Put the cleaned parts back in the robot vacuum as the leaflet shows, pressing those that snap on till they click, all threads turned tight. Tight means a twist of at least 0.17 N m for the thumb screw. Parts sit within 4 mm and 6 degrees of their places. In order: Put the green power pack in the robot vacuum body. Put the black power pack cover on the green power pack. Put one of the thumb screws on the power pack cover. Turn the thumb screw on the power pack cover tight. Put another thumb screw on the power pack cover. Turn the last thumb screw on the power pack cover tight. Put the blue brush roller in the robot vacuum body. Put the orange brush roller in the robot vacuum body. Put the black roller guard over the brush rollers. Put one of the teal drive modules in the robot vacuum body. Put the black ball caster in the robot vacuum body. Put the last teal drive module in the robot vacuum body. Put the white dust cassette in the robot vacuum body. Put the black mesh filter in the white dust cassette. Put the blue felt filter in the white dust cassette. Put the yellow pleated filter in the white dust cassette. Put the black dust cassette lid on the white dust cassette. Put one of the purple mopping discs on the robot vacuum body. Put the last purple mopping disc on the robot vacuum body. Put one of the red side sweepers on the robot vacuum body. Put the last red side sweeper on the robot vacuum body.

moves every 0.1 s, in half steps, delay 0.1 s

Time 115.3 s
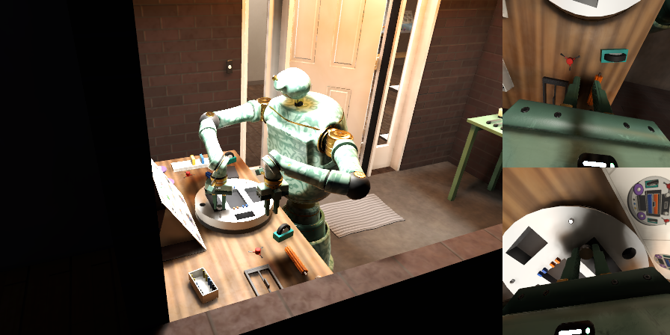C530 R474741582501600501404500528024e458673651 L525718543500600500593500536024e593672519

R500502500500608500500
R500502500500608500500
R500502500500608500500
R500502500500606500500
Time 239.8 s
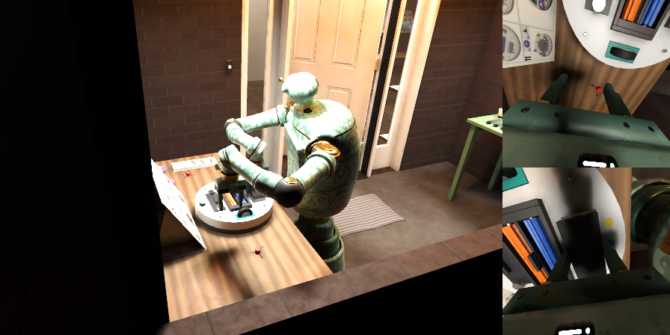C530 R512739613500600500593500536057e484691679 L486719552500600500593500536068e534666497

hold
R501514502
R501518502
R501522502
R501526502
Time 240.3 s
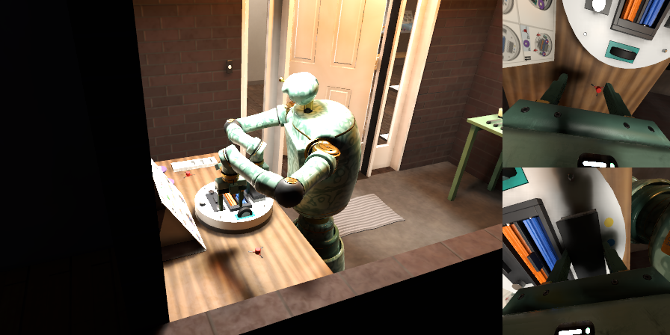C530 R512739613500600500593500536057e484691679 L487719552500600500593500536068e534666497

hold
R501524502
R501514502
R501506502
R501504502
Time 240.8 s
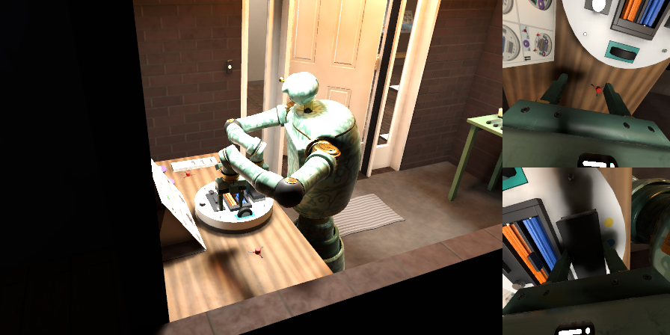C530 R512739613500600500593500536057e484691680 L486719552500600500593500536068e534666497

hold
hold
hold
R503504501500500500513
hold
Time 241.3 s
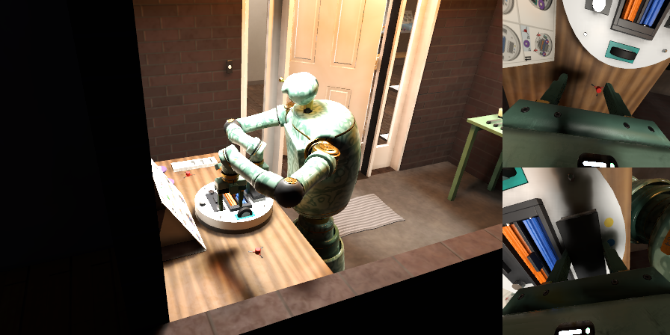C530 R512739613500600500593500536057e484691680 L486719552500600500593500536068e534666497

hold
R500502500
hold
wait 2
R500482500
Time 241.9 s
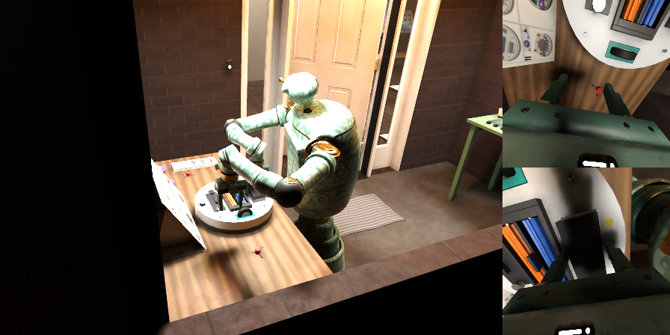C530 R512739613500600500593500536070e484691680 L486719552500600500593500536068e534666497

R500462500
R502450499
R503452501
R503470501
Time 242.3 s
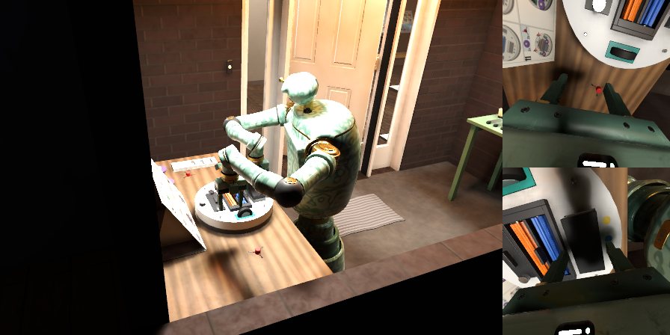C530 R512731613500600500593500536070e483685679 L486719552500600500593500536068e534666497

hold
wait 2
R500502500
hold
B500496507
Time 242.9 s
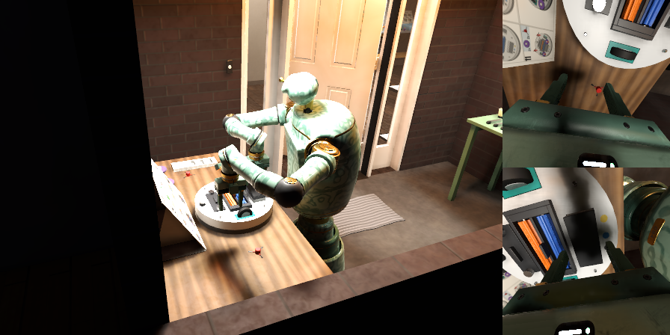C530 R512728613500600500593500536070e483684678 L486719552500600500593500536068e534666497

B500487521
L501500502 B500478535
B501470548
B502464559
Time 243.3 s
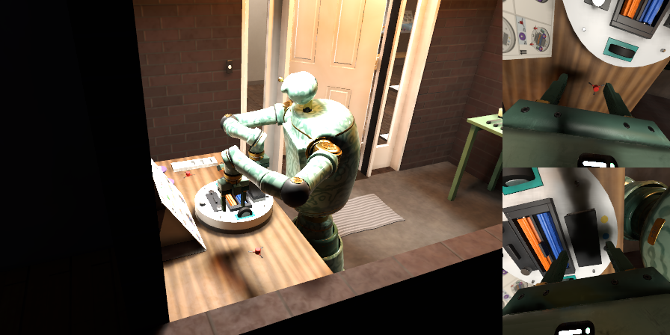C530 R512728614500600500590500543070e477684676 L491719551500600500590500543068e545666501

B502459566
B502456572
B502455574
B503455572
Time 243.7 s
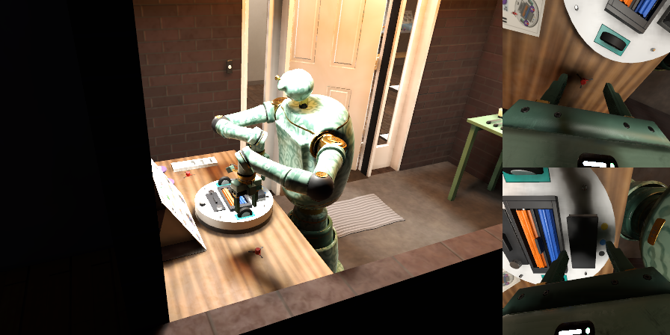C530 R513728616500600500580500560070e466684670 L505718550500600500580500560068e569666513

B502458567
B501463559
B501470548
B501478536
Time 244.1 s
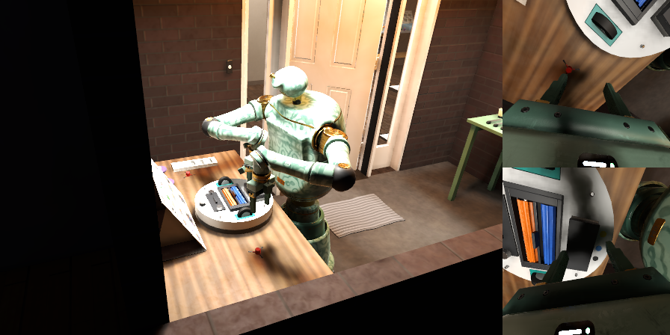C530 R513728619500600500567500574070e457684663 L518718553500600500567500574068e586666527

B500487522
hold
hold
hold
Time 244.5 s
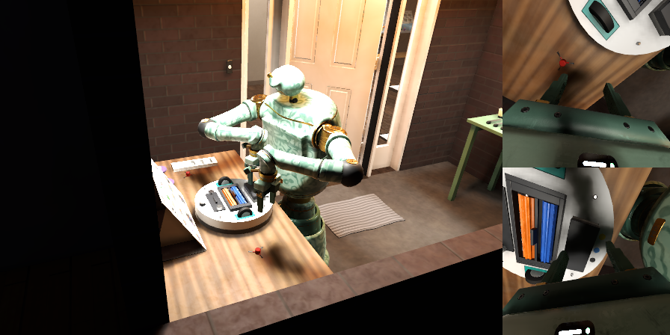C530 R513728619500600500563500578070e455684661 L521719554500600500563500578068e590666530

hold
hold
hold
R478500510500500500474
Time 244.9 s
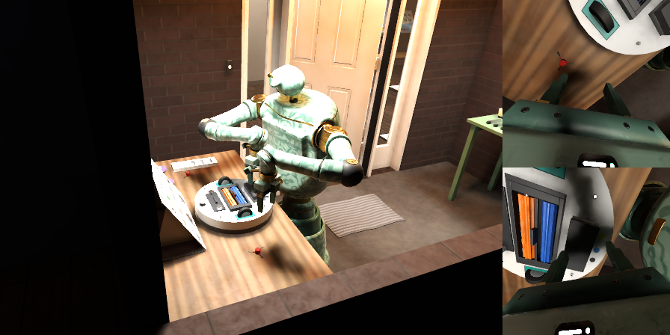C530 R513728619500600500563500578070e455684661 L521719554500600500563500578068e590666530

R450498521
R420498531
R401500539
R389500545
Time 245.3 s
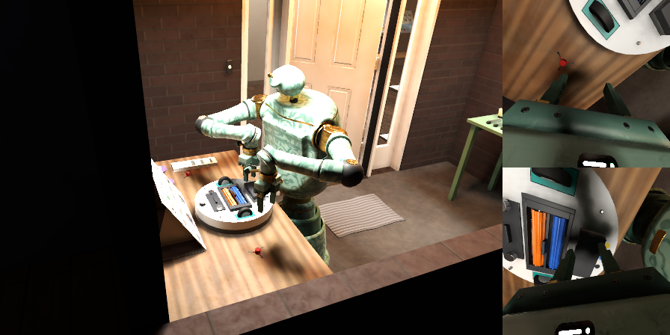C530 R500727624500600500563500578044e447683676 L521719553500600500563500578068e590666530

R383500548
R381502547
R381502547
R381502547
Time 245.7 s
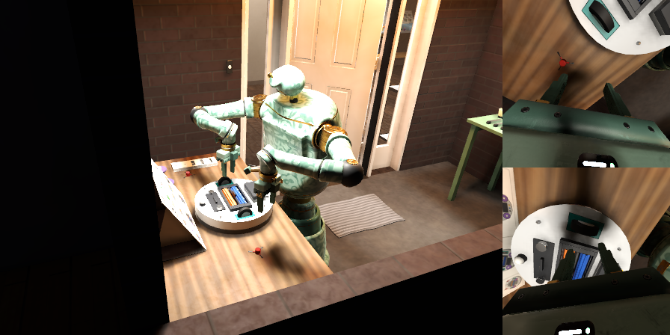C530 R475727633501600500563500578044e441679700 L521719553500600500563500578068e590666530

R381502547
R381502547
R382502549
R381502547
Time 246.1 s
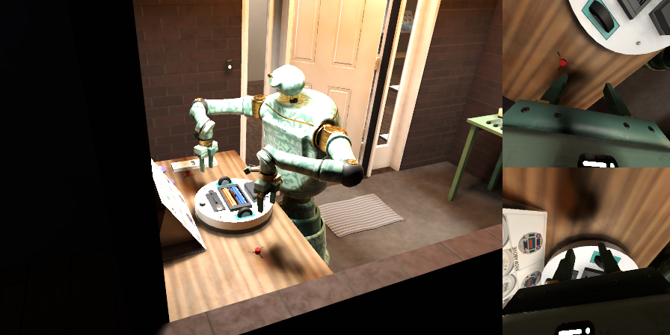C530 R449727643501600500563499578044e442676717 L521719553500600500563500578068e590666530

R381500547
R381502547502500504500
R381504547
R384516545
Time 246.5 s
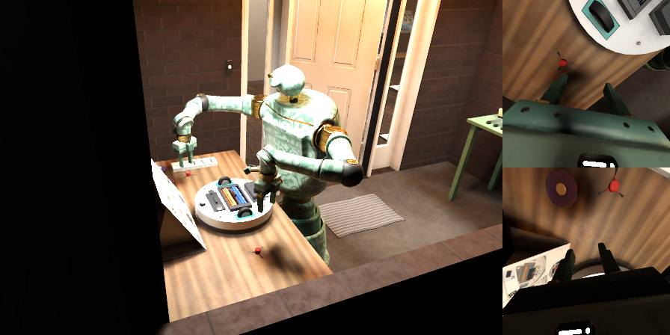C530 R423727653501600500563500578044e443674723 L521719553500600500563500578068e590666530

R392536542
R420566531
R451588518
R479590508
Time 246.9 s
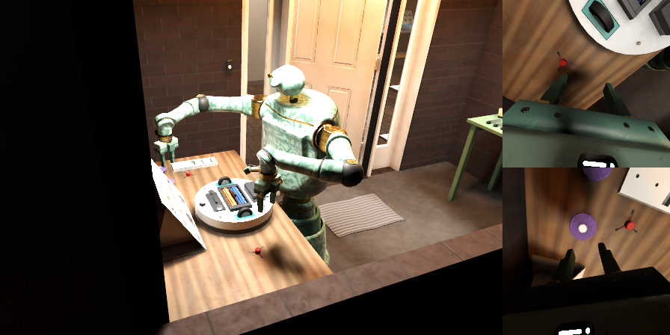C530 R403737660501600500563499578044e442678720 L521719553500600500563500578068e590666530

R494578501
R501558497
R504540498
R502522499
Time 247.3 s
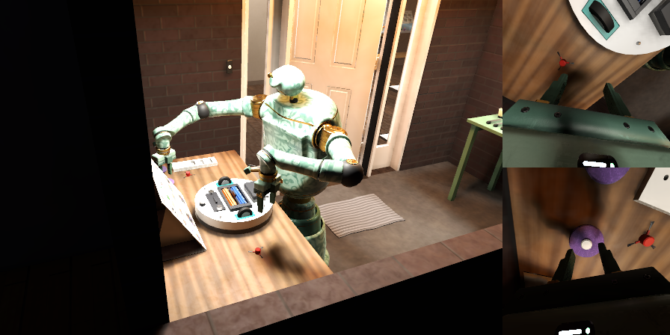C530 R401752661500600500563500578044e443684719 L521719553500600500563500578068e590666530

hold
hold
hold
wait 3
R503512501
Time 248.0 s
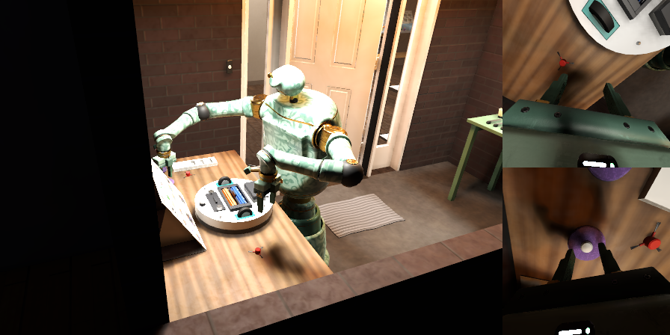C530 R401753661500600500563500578044e443685719 L521719553500600500563500578068e590666530

R503522501
R503526501
R502522499
R502514499
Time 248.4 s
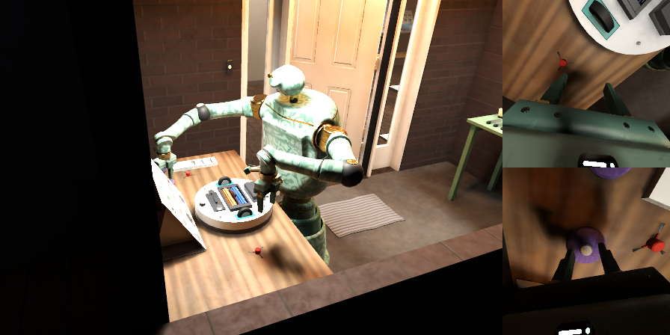C530 R402757661500600500563500578044e443687718 L521719553500600500563500578068e590666530

R500504500
hold
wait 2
R500502500500500500460
R500502500500500500460
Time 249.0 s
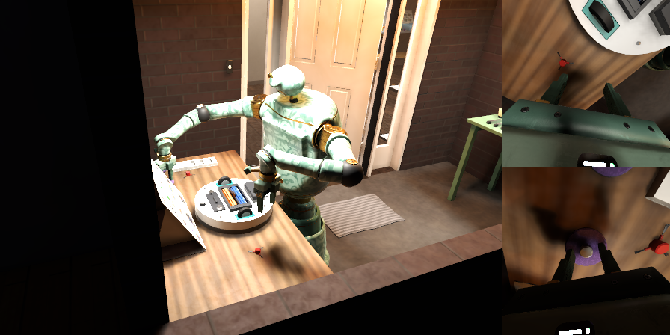C530 R402758661500600500563500578044e443687718 L521719553500600500563500578068e590666530

R503502501500500500460
R503502501500500500490
R501502502500500500490
R500502500500500500490
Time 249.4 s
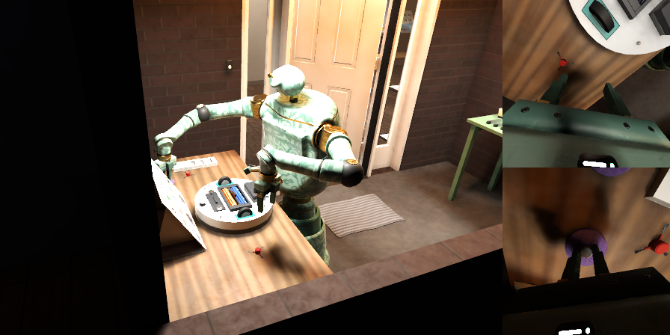C530 R402758661500600500563500578022e443687718 L521719553500600500563500578068e590666530

hold
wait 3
R500488500 L517502499
R500470500 L535502495
R501452502 L554500492
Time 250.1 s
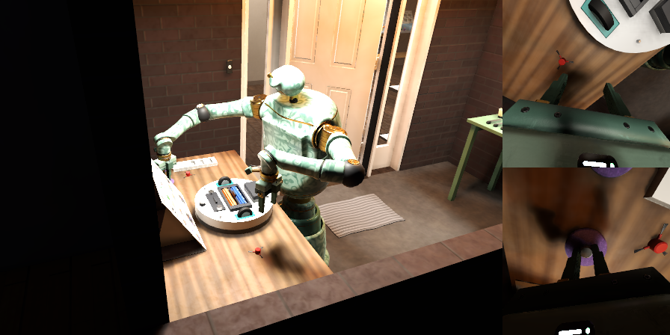C530 R401755661500600500563500578022e443686718 L524719553500600500563500578068e593666530

R503440501 L568500490
R503422501 L584502487
R505410497 L593502485
R525404486 L584502487
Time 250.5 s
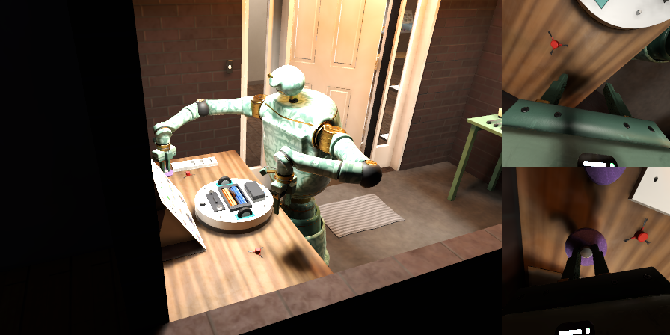C530 R402739660500600500563500578022e442678721 L541718550499600500563500578068e612668532

R546410472 L566502491
R574438455 L538502496
R596468440499500498500
R605490436 L502502499
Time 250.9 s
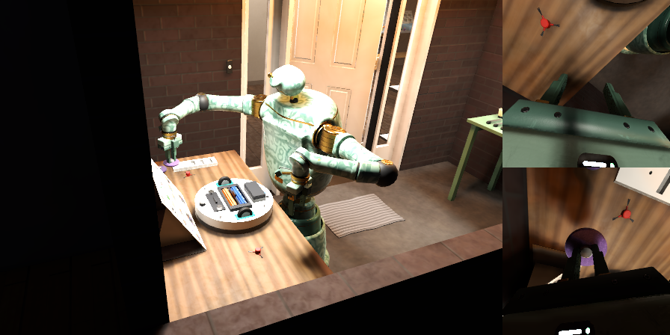C530 R417724652499600500563500578022e442673720 L550718549500600500563500578068e621669536

R606498435
R610502433
R610502433
R610502433
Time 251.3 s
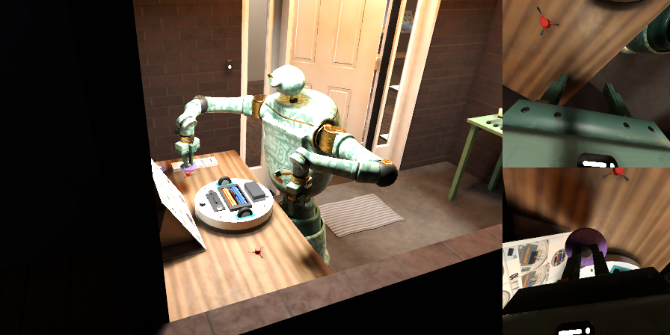C530 R440724638499600500563500578022e441674710 L550718549500600500563500578068e621669536

R608502434
R610502433
R608502434e508504413
R608502434
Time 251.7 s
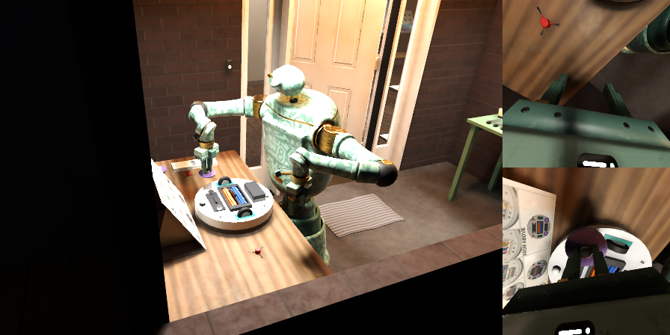C530 R463724624499600500563500578022e442676693 L550718549500600500563500578068e621669536

R606502435
R608502434
R608500434
R608500434
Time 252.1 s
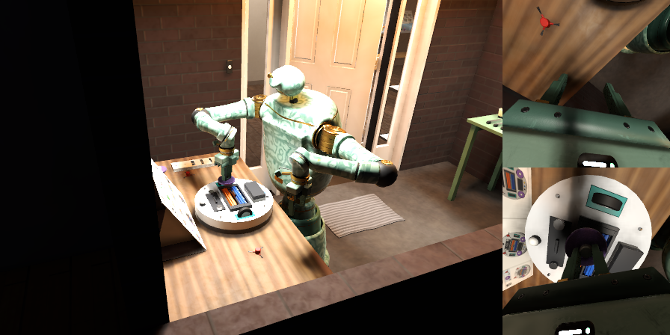C530 R486724610499600501563500578022e448677671 L550718549500600500563500578068e621669536

R608502434
R607502437
R605504437
R598512441
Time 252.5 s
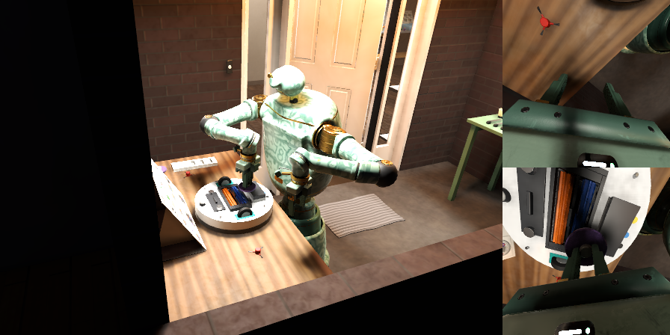C530 R509724597499600501563500578022e462678651 L550718549500600500563500578068e621669536

R585524447
R558540464
R531550481
R510548493
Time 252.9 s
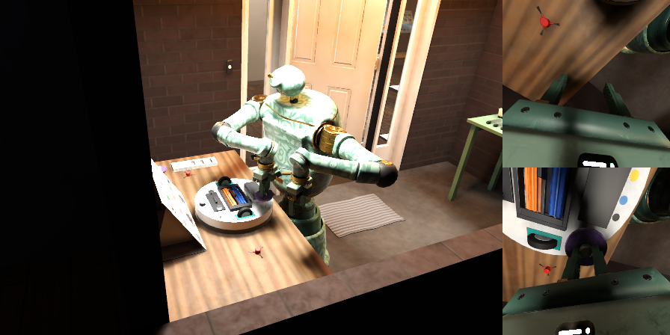C530 R522731589499600501563500578022e474682642 L550718549500600500563500578068e621669536

R502534499
R500520500
hold
hold
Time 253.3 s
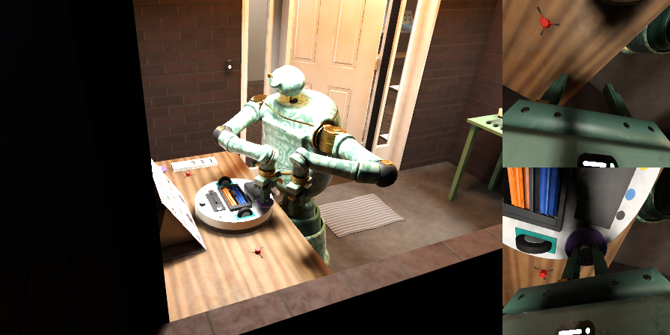C530 R522735588500600500563500578022e474685642 L550718549500600500563500578068e621669536

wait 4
R499510503
R497518504502500499500
R499520503
R499518503
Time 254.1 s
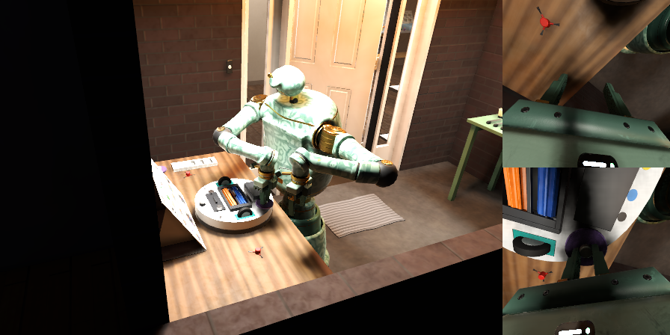C530 R522738589500600501563499578022e474687642 L550718549500600500563500578068e621669536

R501518502
R501516502
hold
hold
